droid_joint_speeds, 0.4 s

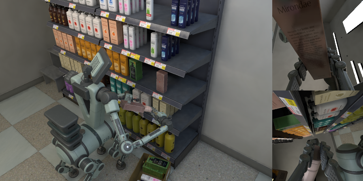R joints -32 44 39 103 -45 88 33, 367 -352 687, 34 93 -12, -45 5 -89, 14. L joints 30 3 -64 100 -49 60 35, 209 -257 787, -68 -66 32, 48 -7 87, 43. Torso joints 150. Camera -718 -1210 1856, 60 56 -58, 66 -75 -4

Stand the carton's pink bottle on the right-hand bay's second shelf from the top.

[0.09, 0.01, 0.16, -0.02, -0.02, 0.15, -0.34, 0.53, -0.02, -0.03, -0.08, 0.00, -0.29, 0.04, -0.49, 0.71, 0.000]
